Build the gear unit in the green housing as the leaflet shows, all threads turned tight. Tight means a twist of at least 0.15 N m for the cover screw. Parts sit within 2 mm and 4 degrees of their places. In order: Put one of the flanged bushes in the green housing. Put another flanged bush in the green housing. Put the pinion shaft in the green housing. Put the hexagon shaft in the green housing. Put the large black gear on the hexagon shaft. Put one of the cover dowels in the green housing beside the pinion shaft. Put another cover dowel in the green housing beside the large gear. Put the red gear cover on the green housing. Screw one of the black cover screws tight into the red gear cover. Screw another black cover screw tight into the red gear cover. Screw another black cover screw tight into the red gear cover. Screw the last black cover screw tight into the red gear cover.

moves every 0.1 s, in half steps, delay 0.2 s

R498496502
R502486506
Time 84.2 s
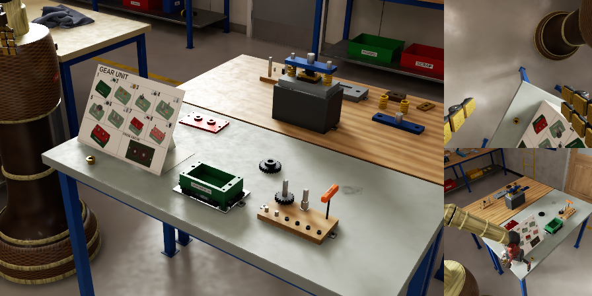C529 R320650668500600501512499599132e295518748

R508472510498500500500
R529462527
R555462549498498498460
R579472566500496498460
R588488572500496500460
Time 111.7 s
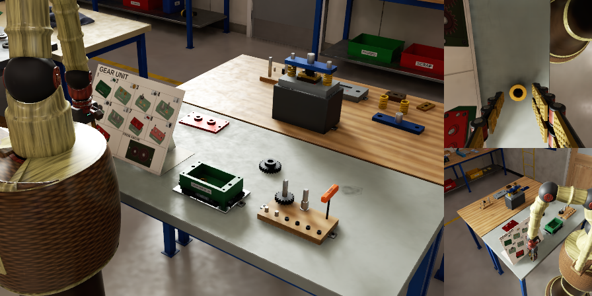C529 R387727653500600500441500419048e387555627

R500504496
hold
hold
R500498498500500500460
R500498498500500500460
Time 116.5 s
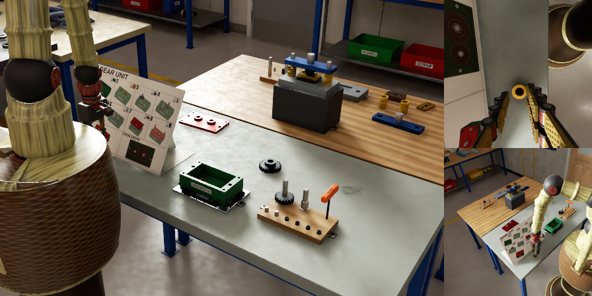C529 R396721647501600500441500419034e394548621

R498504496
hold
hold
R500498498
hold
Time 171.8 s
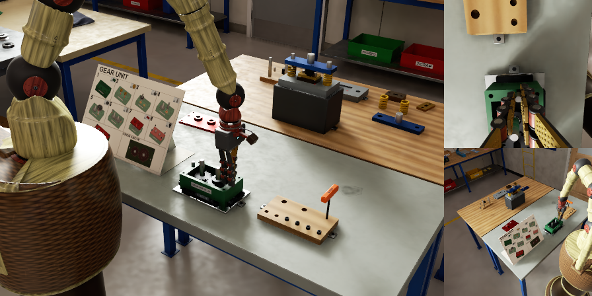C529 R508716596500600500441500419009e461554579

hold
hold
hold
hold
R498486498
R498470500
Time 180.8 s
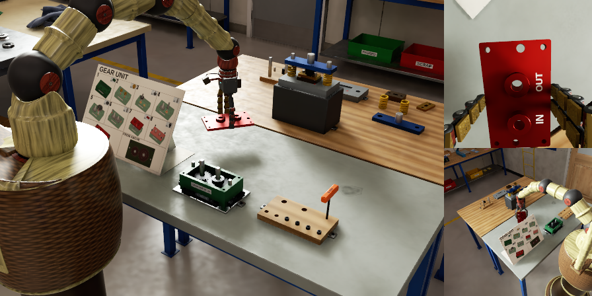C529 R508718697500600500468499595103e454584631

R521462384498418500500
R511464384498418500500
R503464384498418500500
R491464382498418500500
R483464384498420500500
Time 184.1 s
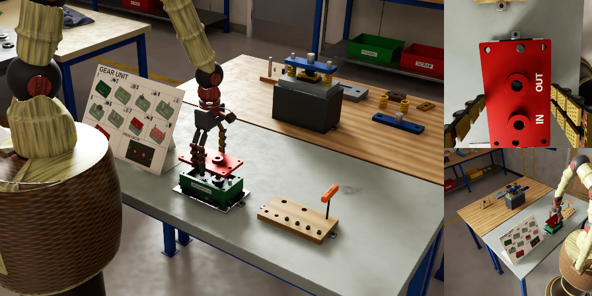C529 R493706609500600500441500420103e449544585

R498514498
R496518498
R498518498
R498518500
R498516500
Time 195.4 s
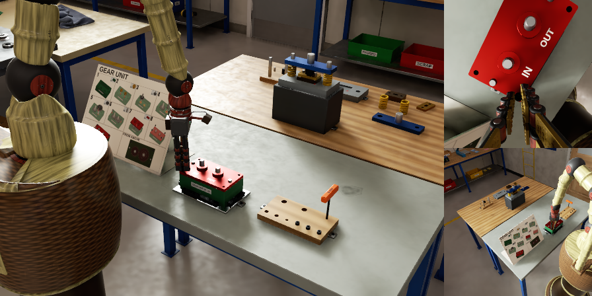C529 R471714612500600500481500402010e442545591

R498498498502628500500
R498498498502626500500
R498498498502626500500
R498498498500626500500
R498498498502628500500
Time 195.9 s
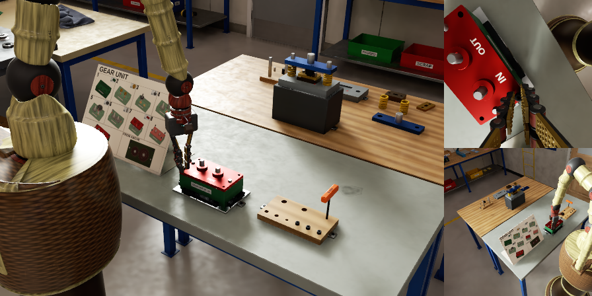C529 R471714612500600500404500472010e442545591

R498498498502628500500
R498498500502626500500
R498498500502626500500
R498498500502626500500
R498496500502628500500
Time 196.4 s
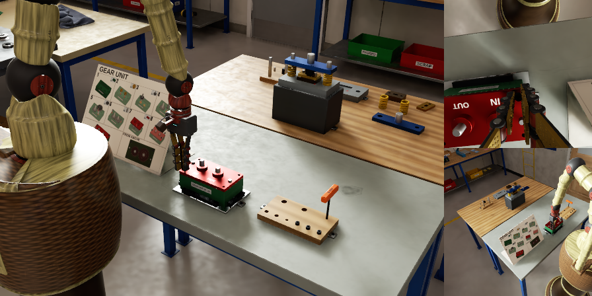C529 R471714612500600500432500573010e442545591

R498496500502628500500
R498498500502628500500
R498498500502626500500
R498496500502626500500
R500496500502626500500
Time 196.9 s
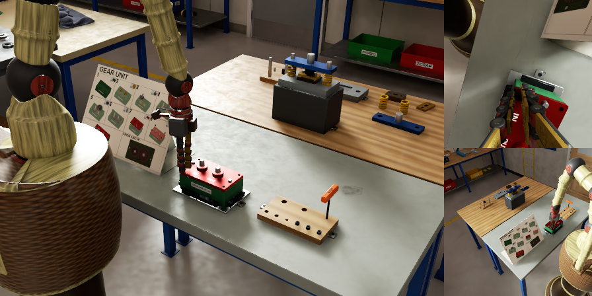C529 R471714612500600500535500594010e442545591

R500498500502628500500
R500496500502628500500
R500496500502628500510
R500498500502626500509
R500496500502618500500
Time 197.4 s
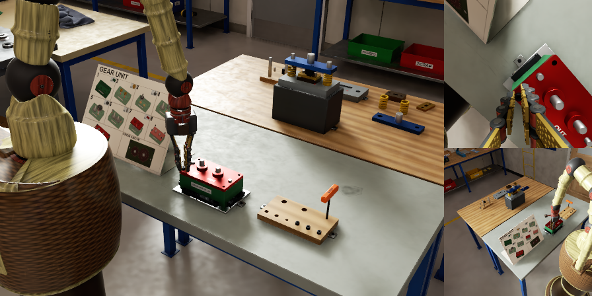C529 R471714612500600500599500512010e442546591

R500498500500578500500
R498498498
R498498498500506500500
hold
hold
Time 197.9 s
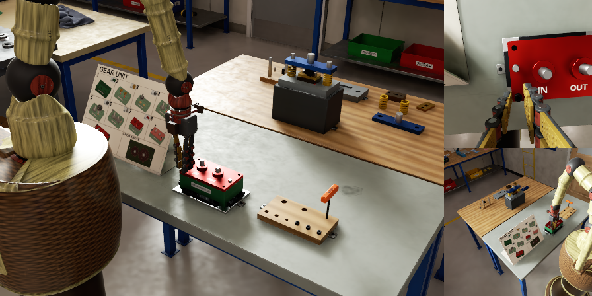C529 R471714612500600500578500438019e442545592

hold
hold
R498494498500450500500
R498492498500402500500
R498494498500376500500
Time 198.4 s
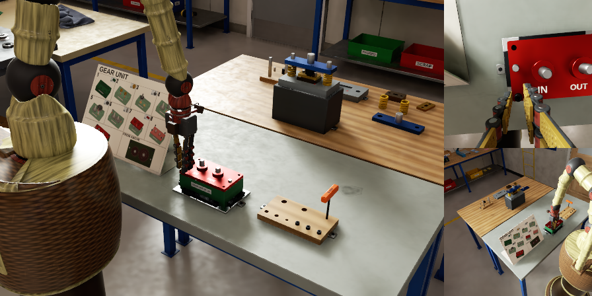C529 R471714612500600500579500439019e442545592

R498496498500374500500
R500498498500374500500
R500496498500374498500
R498496498500374498500
R498496498498374500500
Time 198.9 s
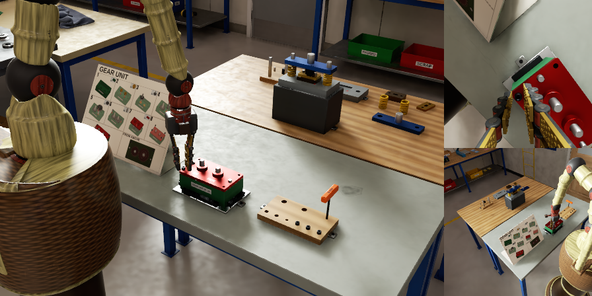C529 R471713612500600500592500540019e442545591

R498498498498374500500
R500498498500374500500
R500498498500374500500
R500496496500374500500
R498496498500374498500
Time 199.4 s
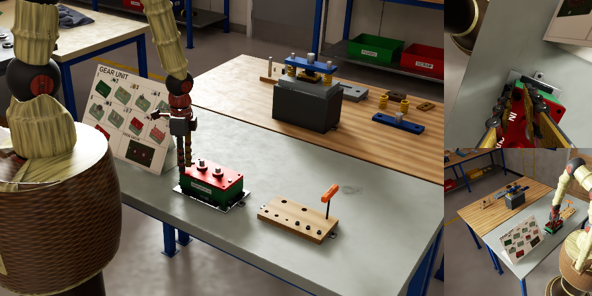C529 R471713612500600500507500600019e442545591

R498498498500374498500
R498498500498374498500
R500498498498374500500
R500496500500374500500
R500498498500374500500
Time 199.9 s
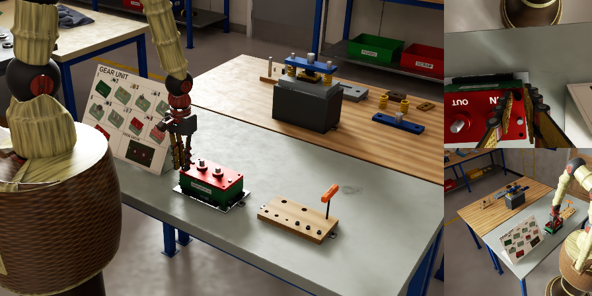C529 R471713612500600500415500552019e442545591

R498496498500374498500
R498496498498374498500
R498496500498374500500
R498498500500374500500
R500502500500374500500
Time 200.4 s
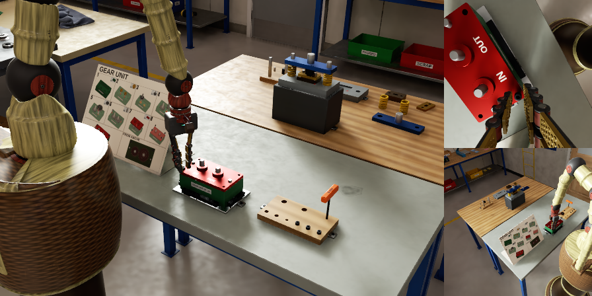C529 R471713612500600500415500448019e442545591

R498504498500374500481
R498502498500374500500
R498498498500382498500
R498498498500424498500
R498498498500468500500
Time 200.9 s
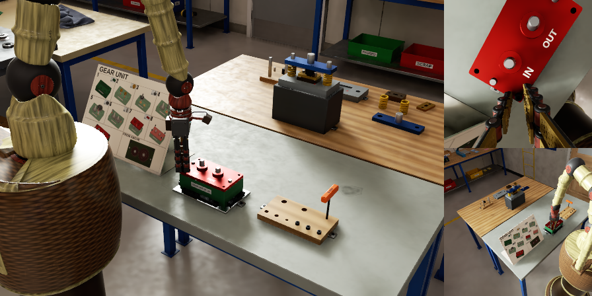C529 R471714612500600500507500400019e443546592

hold
hold
hold
hold
hold
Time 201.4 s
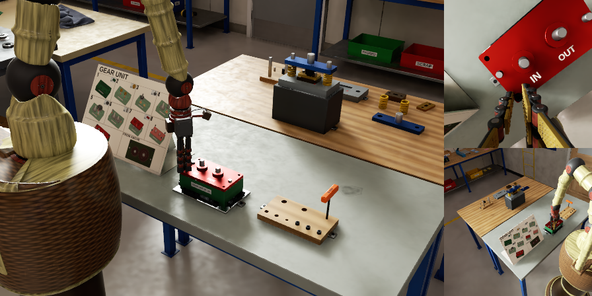C529 R471714612500600500530500405012e443546592

R498496498500548500500
R498496498500598500500
R498496498500624500500
R498496498502626500500
R498496498502626500500
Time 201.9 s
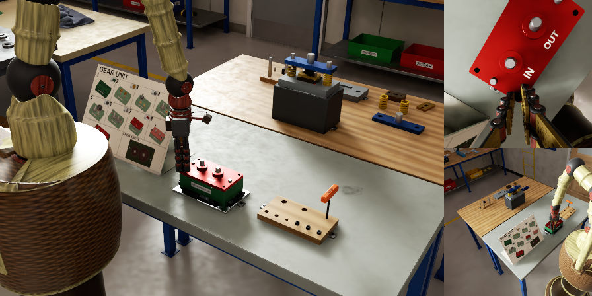C529 R471714612500600500488500401010e443546592

R498496498502626500500
R498496498500626500500
R498496498502626500500
R498496498502626500500
R498496498502626500500
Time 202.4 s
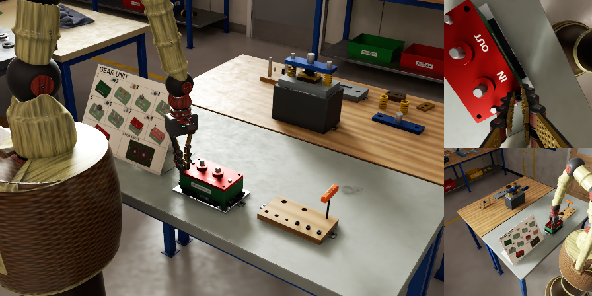C529 R471714612500600499407500465010e443546592

R498496498500626502500
R498496498502626502500
R498496498502626500500
R498496498502626500500
R498496500500626500500
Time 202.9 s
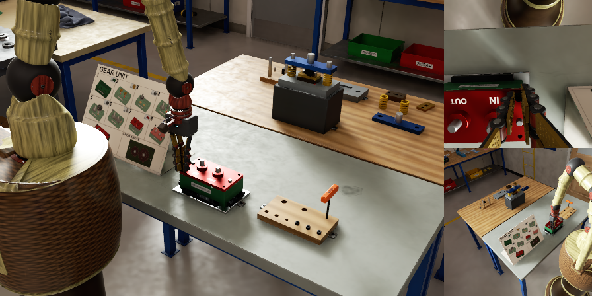C529 R471714612500600500426500567010e443546592

R498496500500626500500
R498496500500626500500
R498496500502626500500
R498496500502626500500
R498496500502626500500
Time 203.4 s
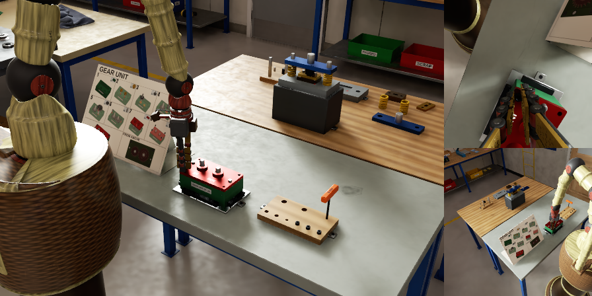C529 R471714612500600499525501597010e443546592

R498496500502626500500
R498496500502626500500
R498496500502626500500
R498496500502626500510
R498496500502626500509
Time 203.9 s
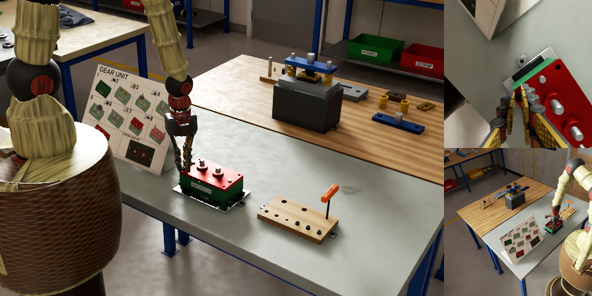C529 R471714612500600500597500522010e443546592

R500496500502618500500
R500496500500578500500
R498496498500534500500
hold
hold
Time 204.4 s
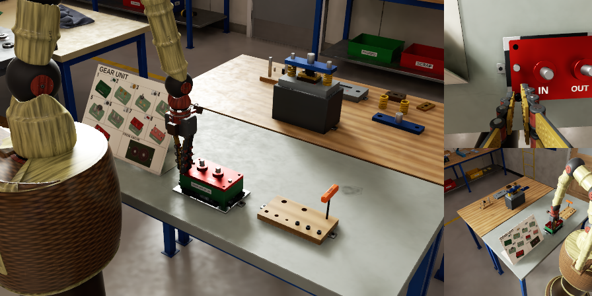C529 R471714612500600499579499438010e443546592

hold
hold
hold
hold
R500496498500450500500
R500494498500402500500
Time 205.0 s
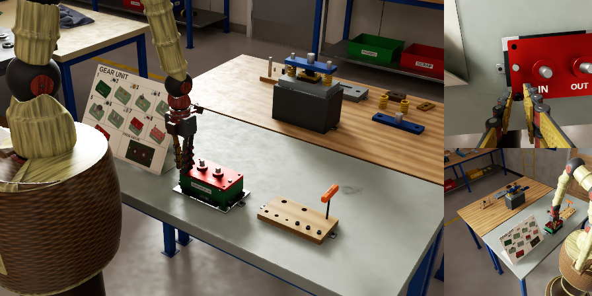C529 R471714612500600500578500438019e443546592

R498494498500376500500
R498494498500374500500
R498496498498374500500
R500498498498374500500
R498498498500374500500
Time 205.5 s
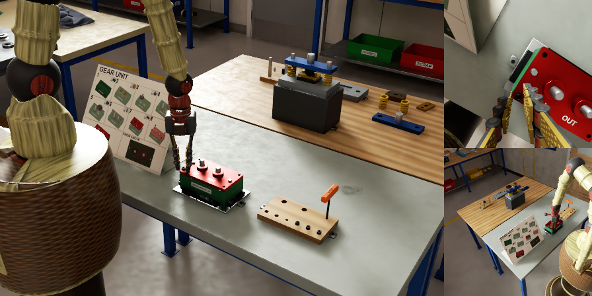C529 R471714612500600500600500508019e443545592

R500498498500374500500
R500496498500374500500
R500496498500374500500
R498496498500374500500
R498498498500374498500
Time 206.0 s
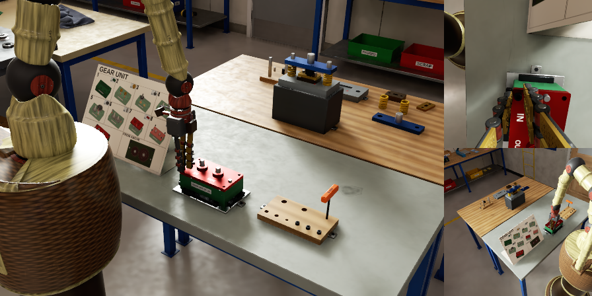C529 R471714612500600500539500592019e443545592

R498498498500374498500
R500498498498374500500
R500496500498374500500
R500496500500374500500
R498498498500374500500
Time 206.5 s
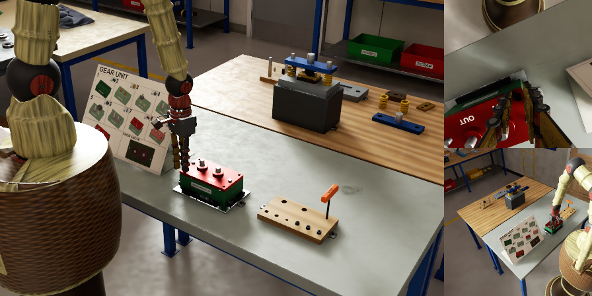C529 R471714612500600500436500577019e443545592

R498498498500374498500
R498498500500374498500
R498496500500374500500
R500496498498374500500
R500498498500374498500
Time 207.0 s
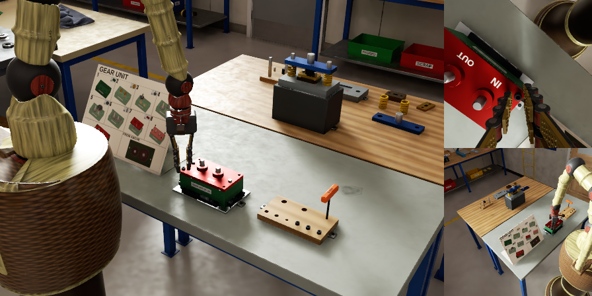C529 R471714612500600500402500478019e443545592

R498500498500374498500
R498500498500374500481
R498498498498374500500
R498498500500382500500
R498498500500422500500
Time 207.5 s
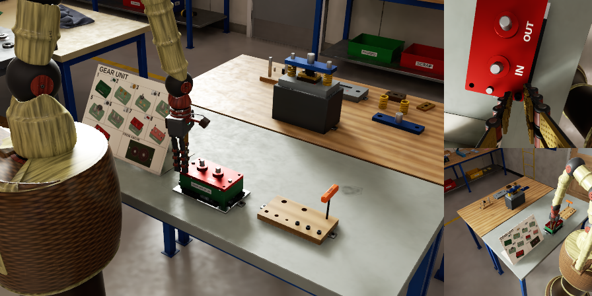C529 R471714612500600500475500403019e443545592

hold
hold
hold
hold
R498496498
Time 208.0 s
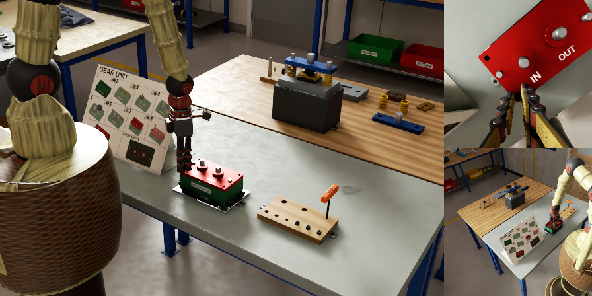C529 R471714612500600500530500405011e443546592

hold
hold
hold
hold
hold
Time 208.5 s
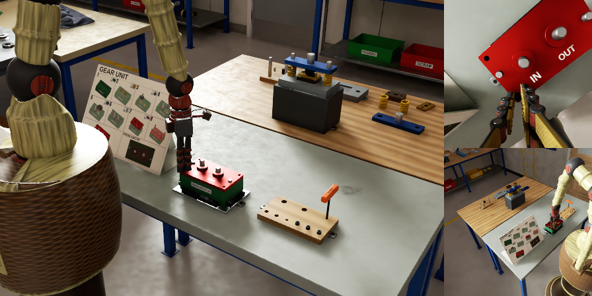C529 R471714612500600500530500405010e443546592

R498496498500548500500
R498496498500596500500
R498496498500624500500
R498496498502626500500
R498496498502626500500e498504500
R498496498500626500500
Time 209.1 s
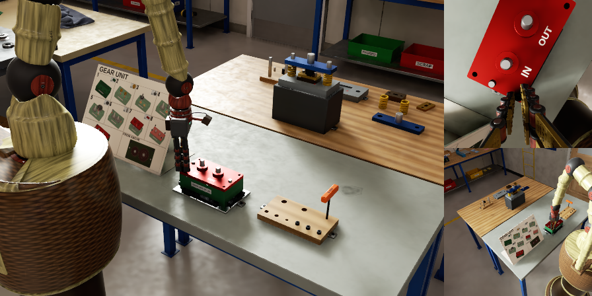C529 R471714612500600500478500403010e443546592

R498496498500626500500
R498496498502626500500
R498496498502626502500
R498496498502626502500
R498496498502626502500
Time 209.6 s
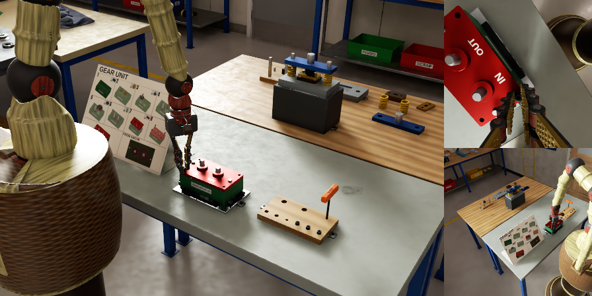C529 R471714612501600500403500475010e442546592

R498496498500626500500
R498496498500626500500
R498496498502626500500
R498496498502626500500
R498496498502626500500
